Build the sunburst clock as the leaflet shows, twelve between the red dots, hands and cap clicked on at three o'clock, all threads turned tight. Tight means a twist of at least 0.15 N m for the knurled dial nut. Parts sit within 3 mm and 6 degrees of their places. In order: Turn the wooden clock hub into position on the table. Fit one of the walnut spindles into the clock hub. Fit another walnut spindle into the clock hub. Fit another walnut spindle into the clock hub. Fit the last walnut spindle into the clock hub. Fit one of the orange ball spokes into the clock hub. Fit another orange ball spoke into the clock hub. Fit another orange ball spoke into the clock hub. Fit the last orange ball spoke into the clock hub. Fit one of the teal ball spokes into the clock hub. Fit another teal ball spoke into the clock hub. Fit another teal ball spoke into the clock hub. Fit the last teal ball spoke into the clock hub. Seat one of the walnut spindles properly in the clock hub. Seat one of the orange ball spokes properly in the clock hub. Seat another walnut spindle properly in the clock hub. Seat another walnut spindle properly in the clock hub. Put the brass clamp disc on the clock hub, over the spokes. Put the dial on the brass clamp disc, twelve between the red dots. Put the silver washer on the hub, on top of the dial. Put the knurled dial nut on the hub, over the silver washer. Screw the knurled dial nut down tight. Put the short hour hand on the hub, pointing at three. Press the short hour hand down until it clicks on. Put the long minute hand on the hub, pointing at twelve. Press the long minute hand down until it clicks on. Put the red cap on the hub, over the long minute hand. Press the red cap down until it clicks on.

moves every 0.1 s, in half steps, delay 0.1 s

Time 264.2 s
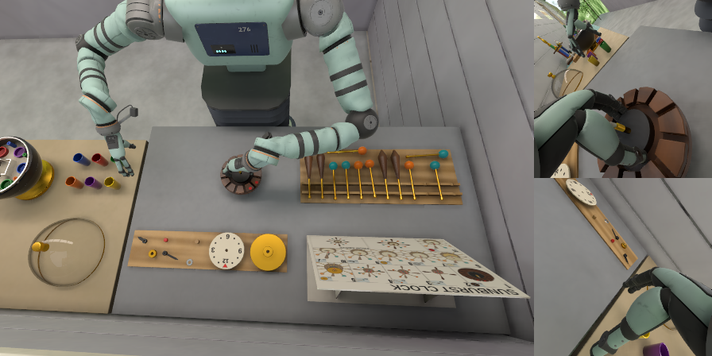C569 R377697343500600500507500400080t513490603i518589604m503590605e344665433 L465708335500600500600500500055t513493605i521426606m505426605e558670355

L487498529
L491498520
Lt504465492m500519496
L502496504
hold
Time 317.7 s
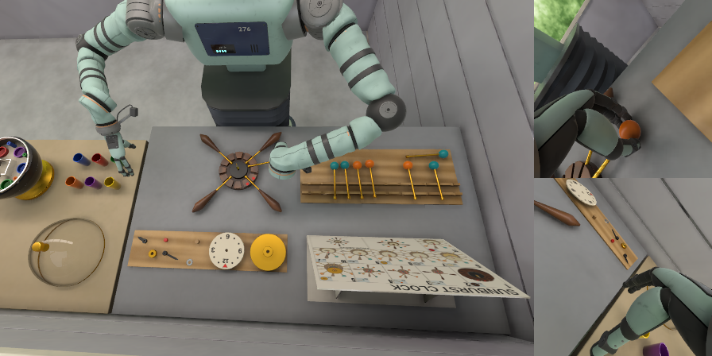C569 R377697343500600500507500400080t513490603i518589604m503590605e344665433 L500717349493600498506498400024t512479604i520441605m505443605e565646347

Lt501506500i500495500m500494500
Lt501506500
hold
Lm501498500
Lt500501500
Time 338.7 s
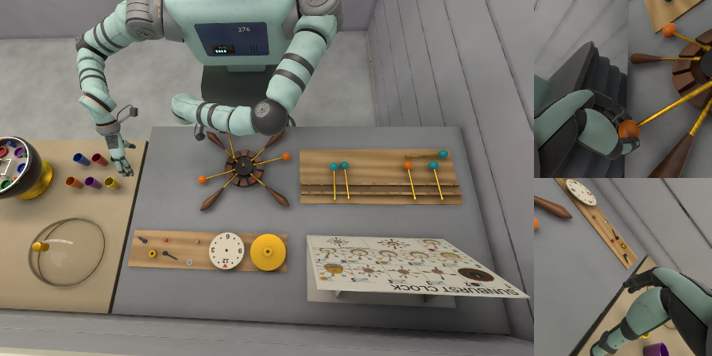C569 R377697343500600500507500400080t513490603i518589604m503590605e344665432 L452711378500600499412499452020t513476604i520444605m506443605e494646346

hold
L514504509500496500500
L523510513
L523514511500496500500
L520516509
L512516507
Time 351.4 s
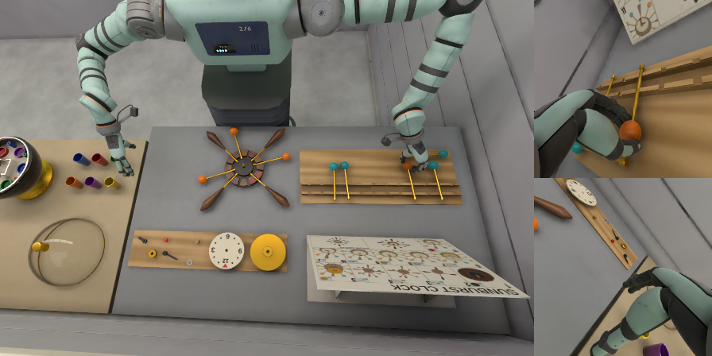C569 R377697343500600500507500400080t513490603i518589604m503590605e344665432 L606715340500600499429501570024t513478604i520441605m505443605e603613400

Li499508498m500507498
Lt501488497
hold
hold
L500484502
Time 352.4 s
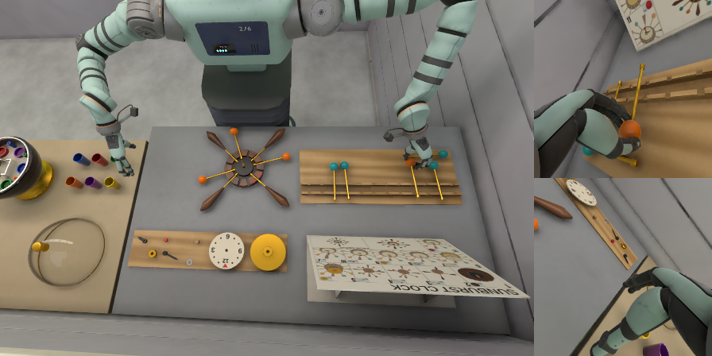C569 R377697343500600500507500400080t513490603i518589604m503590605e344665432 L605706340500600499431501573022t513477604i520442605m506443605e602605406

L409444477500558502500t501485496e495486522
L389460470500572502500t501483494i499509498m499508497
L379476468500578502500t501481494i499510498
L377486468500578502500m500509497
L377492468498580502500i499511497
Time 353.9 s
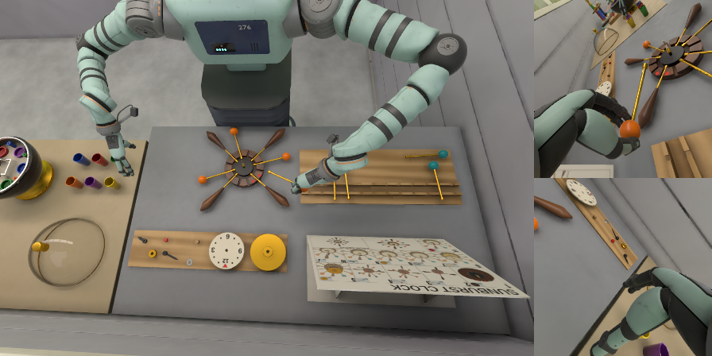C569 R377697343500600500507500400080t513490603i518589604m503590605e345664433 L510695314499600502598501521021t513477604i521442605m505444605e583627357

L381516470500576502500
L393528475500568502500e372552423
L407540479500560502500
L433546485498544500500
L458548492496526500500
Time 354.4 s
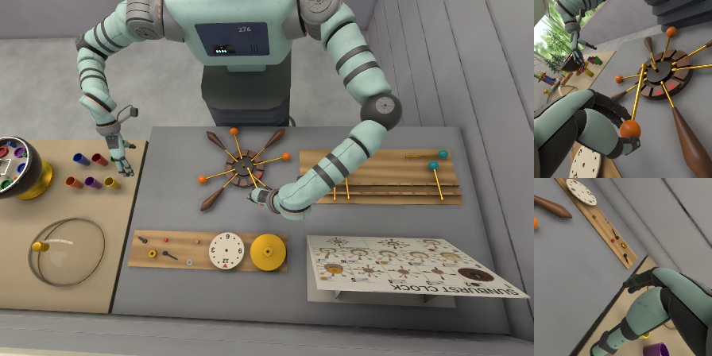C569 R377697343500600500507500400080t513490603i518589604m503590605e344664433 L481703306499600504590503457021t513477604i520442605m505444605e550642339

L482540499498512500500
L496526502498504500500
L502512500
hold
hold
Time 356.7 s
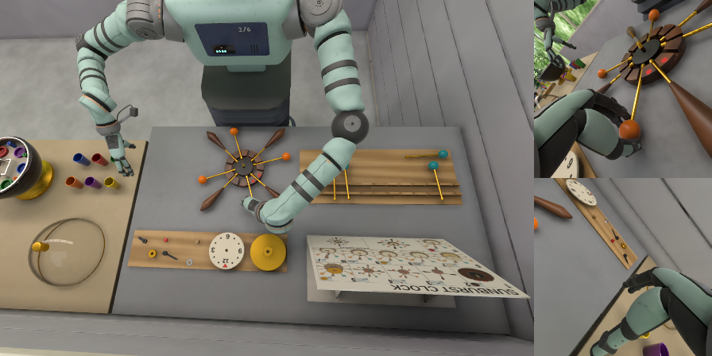C569 R377697343500600500507500400080t513490603i518589604m503590605e344665433 L477717305499600503587502451026t513480604i520440605m505442605e544651340

L502496502t500506500
Li500498500
hold
hold
hold
L502484502
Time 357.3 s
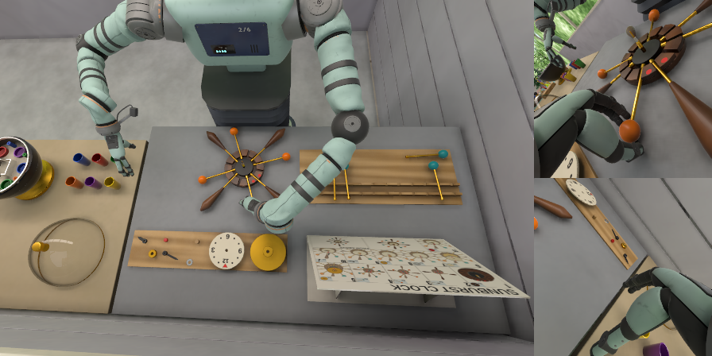C569 R377697343500600500507500400080t513490603i518589604m503590605e344665433 L477717305499600503587502451036t513485604i520436605m505437605e544650340

L502470502500498500500
L506456502500496500500e516470495
L518448505500492500500
L551452513500470500500
L589466521500448500500
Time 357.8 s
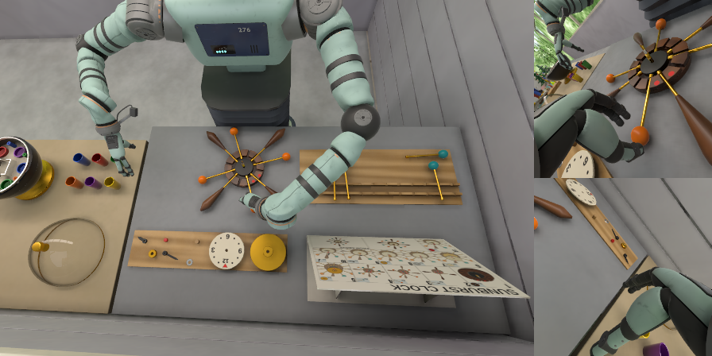C569 R376697343500600500507500400080t513490603i518589604m503590605e344665433 L482707306499600502592501461036t513485604i520436605m505437605e555642341

L611478528500436502500
L619486530500430502500e625452572
L621492530502428500500
L619494530502428500500
L617496530500428500500
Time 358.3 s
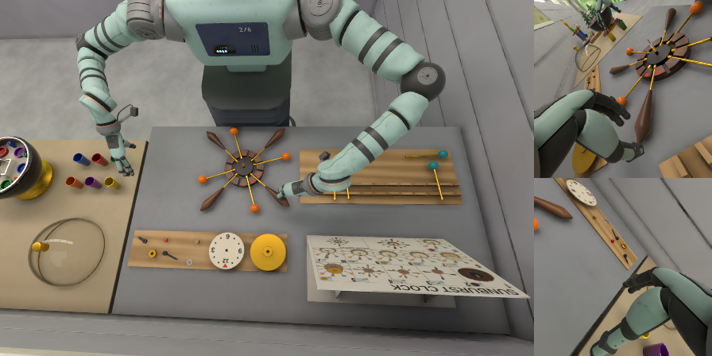C569 R377697343500600500507500400080t513490603i518589604m503590605e344665433 L514704314498600501596502526036t513485604i520436605m505437605e587629362

L619498528500428498500
L619498528500428498500
L617498530500428500500
L617498530502428500500
L617498528502428500500
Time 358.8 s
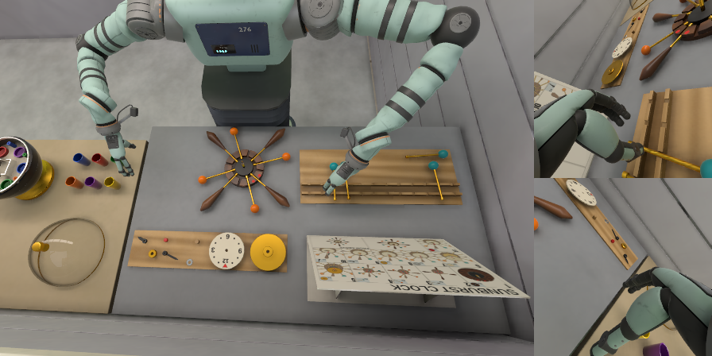C569 R377697343500600500507500400080t513490603i518589604m503590605e344665432 L547704322498600500558501582036t513485604i520436605m505437605e600618386

L619498526500428498500
L619498526500428498500
L617498528500426498500
L617498528500426498500
L619498528500426498500
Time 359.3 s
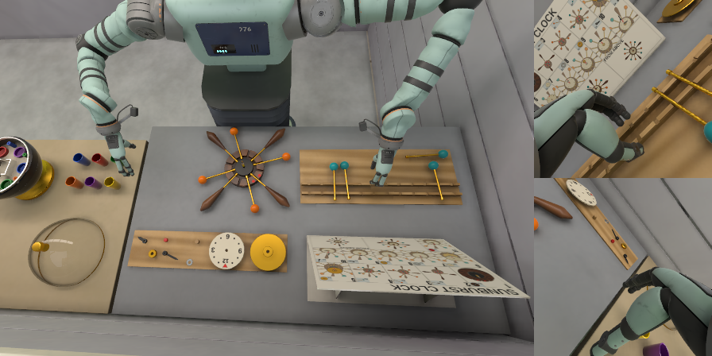C569 R377697343500600500507500400080t513490603i518589604m503590605e344665432 L579704329498600499492501600036t513485604i520436605m505437605e602609401

L619498526500428498500
L619498526500428498500
L617500528502426498500
L611500528502430498500
L599500523500438500500
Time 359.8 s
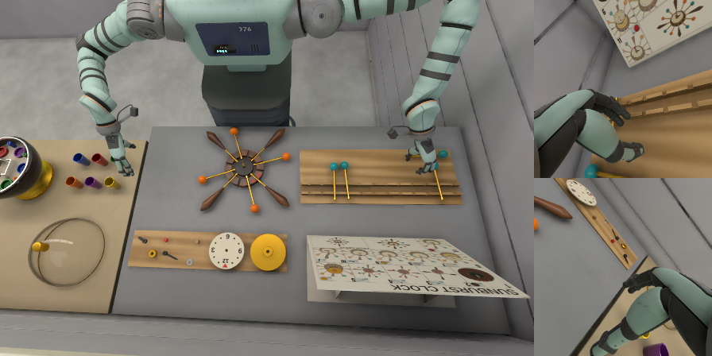C569 R377697343500600500507500400080t513490603i518589604m503590605e344665432 L611704337499600500432500573036t513485604i520436605m505437605e601606405

L581500518500448500500
L563502515502460498500
L544502510502472498500
L528500507500480500500
L514500505
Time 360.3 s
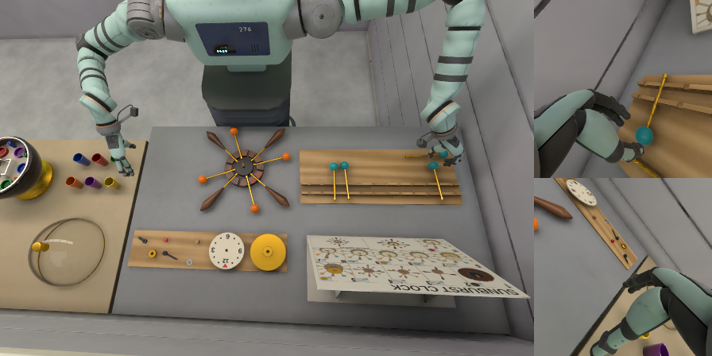C569 R377697343500600500507500400080t513490603i518589604m503590605e344665432 L627705341499600500411499545036t513485604i520436605m505437605e602608404

L504498502500498498500
hold
hold
L498498502
hold
L498506500
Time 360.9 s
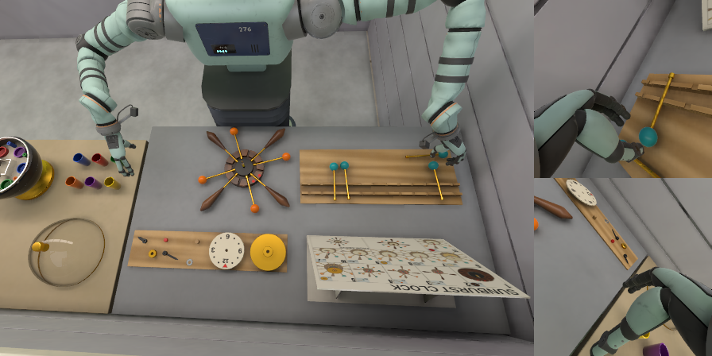C569 R377697343500600500507500400080t513490603i518589604m503590605e344665432 L628705341500600500410500545036t513485604i520436605m505437605e602608404

L496522498
L498532498
L498532498
L498530500
L500526502500500500500
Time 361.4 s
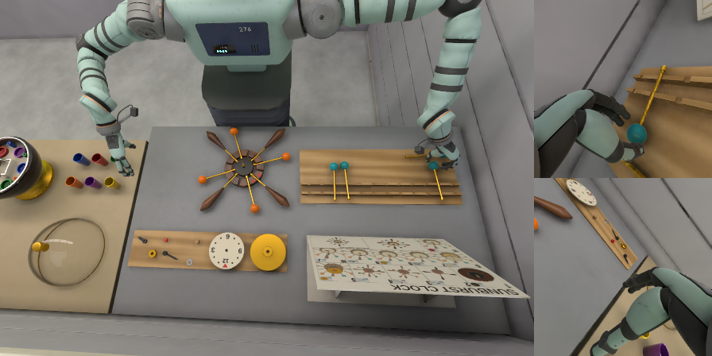C569 R377697343500600500507500400080t513490603i518589604m503590605e344665432 L627712340500600500411500545036t513485604i520436605m505437605e603613401

L500518504
hold
hold
hold
Lt500494500i500506500m500505500
Li500510500m500510500
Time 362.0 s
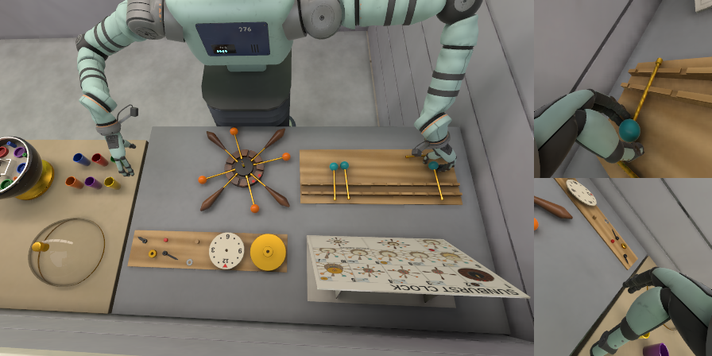C569 R377697343500600500507500400080t513490603i518589604m503590605e344665432 L627716340500600500411500545035t513485604i520437605m505437605e603616399

Lt500494500i500505500m500504500
Lt500495500i500503500m500505500
Lt500499500i500499500m500499500
Lt500494499i499506499m500504499
Lt501486496i499510497m500507497
Lt501481494i498512497m500510496
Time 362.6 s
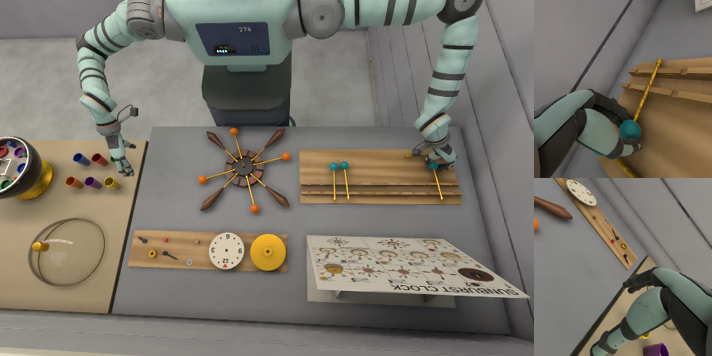C569 R377697343500600500507500400080t513490603i518589604m503590605e344665432 L627716340500600500410500545023t513479605i520443606m505443605e603616399

hold
Lt501481494i498512497m500509497
hold
hold
hold
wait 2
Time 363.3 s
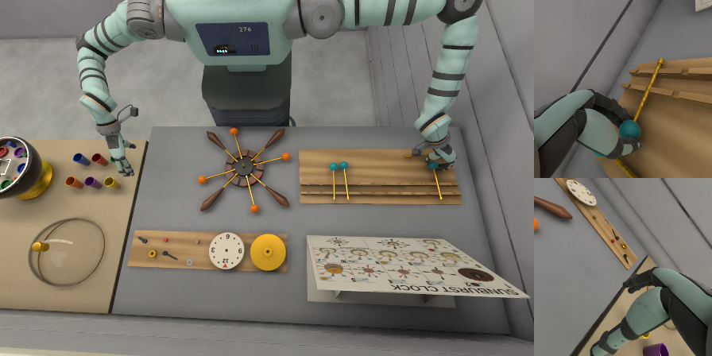C569 R377697343500600500507500400080t513490603i518589604m503590605e344665432 L627716340500600500410500545021t513478604i520444606m505445605e603616399

L496496500
hold
hold
hold
L498484502
L498470502
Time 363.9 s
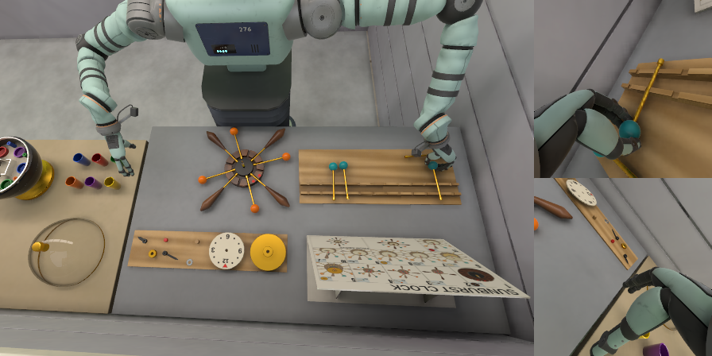C569 R377697343500600500507500400080t513490603i518589604m503590605e344665432 L627716340500600500410500545021t513478604i520444606m505445605e603615400

L490458501500504500500
L474454501500512500500
L436464499500528500500
L400480497500542500500
L382488496500552500500
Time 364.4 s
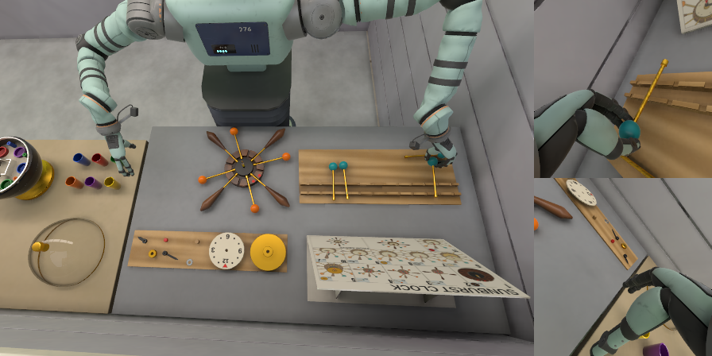C569 R377697343500600500507500400080t513490603i518589604m503590605e344665432 L617706339500600500418500558021t512478604i520445606m505445605e602608404

L374492494500556502500
L370496495500556502500
L370498495498556502500
L370498495498558502500
L370498493500558502500
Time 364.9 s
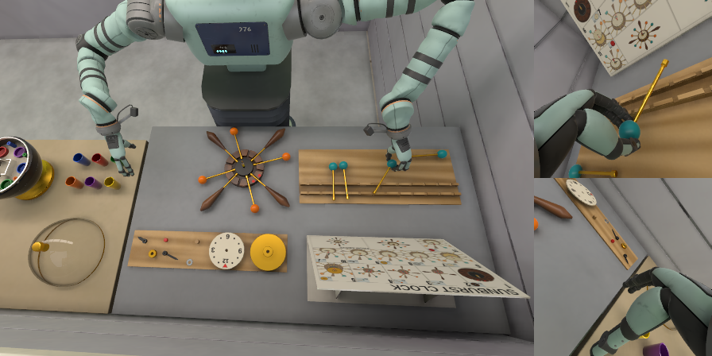C569 R377697343500600500507500400080t513490603i518589604m503590605e344665432 L586705338500600500453501588021t512478604i520445606m505445605e602608403

L370498493500558504500t503481494e502534466
L368498495500558504500e498538456
L368498495500558502500e493542444
L370500495500556502500
L370500493500556502500
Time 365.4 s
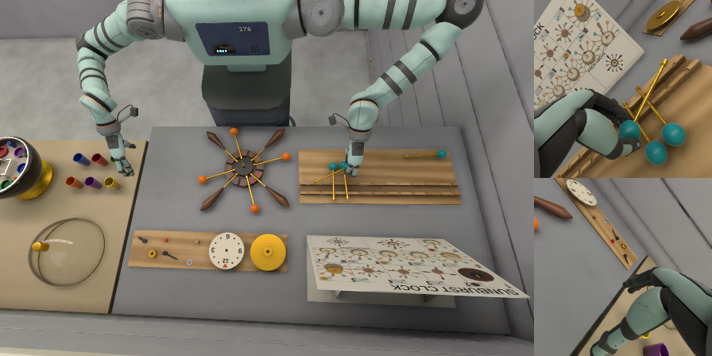C569 R377697343500600500507500400080t513490603i518589604m503590605e344665432 L547705335499600500511500599021t512478604i520445606m505445605e601620389

L372502494500556502500
L378504496500554502500
L388508496500550502500
L408512497500540502500
L428514498500532502500e461526446
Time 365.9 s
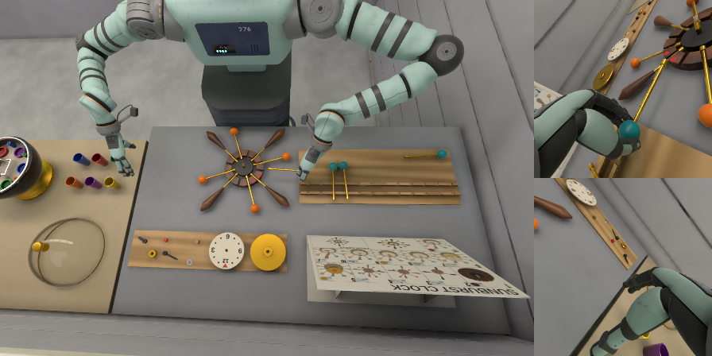C569 R377697343500600500507500400080t513490603i518589604m503590605e344665432 L514708333499600501557500582021t512478604i520445606m505445605e592634369

L454516500500520502500
L476516501500510502500
L492510502
L498500502500502500500
hold
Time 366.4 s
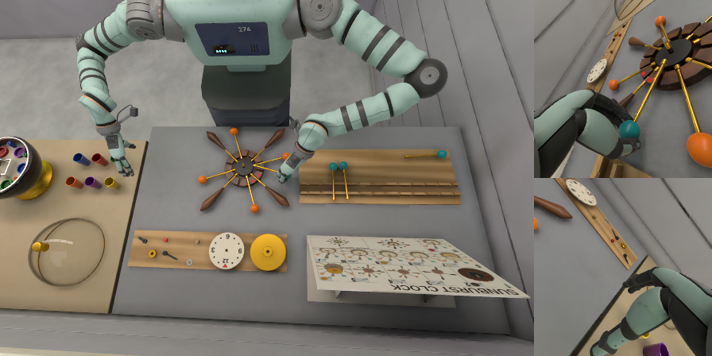C569 R377697343500600500507500400080t513490603i518589604m503590605e344665432 L505712333498600501568501574021t512478604i520445606m505445605e588637364

L502498502t504480493
L502500502500498502500
L502504502500492502500
L502510502500488502500
L502516502500490502500
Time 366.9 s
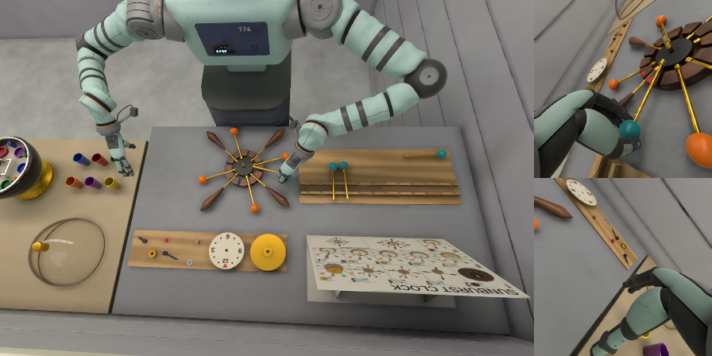C569 R377697343500600500507500400080t513490603i518589604m503590605e344665432 L505713333497600501565501576021t514478604i520444606m505445605e588640364

L502518502
L502514500
L500510500t502485496i499509497m500506498
L500506502t500495499i500503499m500502499
Lt500501500i500499500m500499500
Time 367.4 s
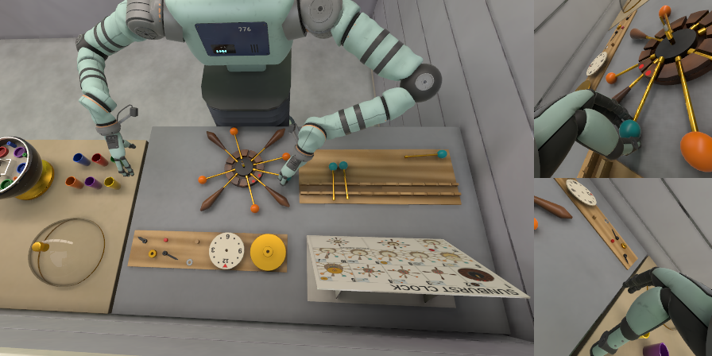C569 R377697343500600500507500400080t513490603i518589604m503590605e344665432 L505717333496600501563501578021t514478604i521444606m505445605e588643365

Lt500501500i499498500
Lt500501500i499498500m500498500
Lt500502500i500498500m500498500
Lt500505500i500494500m500494500
Lt500506500i500494500m500493500
